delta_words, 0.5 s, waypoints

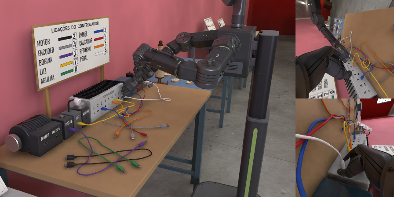R -127 603 1771, -62 75 21, -33 -2 -94, 17, tips 13 19 105, 12 61 105, 6 37 58, -8 35 52, -18 34 47. L -50 410 1444, -51 82 26, -46 0 -89, 18, tips 12 -18 104, 13 -60 106, 6 -37 62, -8 -34 55, -18 -33 50. Base. Camera 652, 1 33 94, 100 -2 0

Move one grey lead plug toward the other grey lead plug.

R right 7 up 12 near 3 open 1t499500500i499500500m499499504r500500502l500500501 L right 0 close 1t500500500i500500500m500500500r500500499l500500500 B500500500
